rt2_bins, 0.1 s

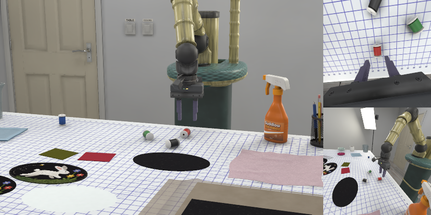R 553 103 70, -2 1 -100, 12 -99 -1, 43. Camera 2084 533 470, -92 -32 -22, -32 95 -1

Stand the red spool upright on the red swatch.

0 130 127 125 127 129 124 156
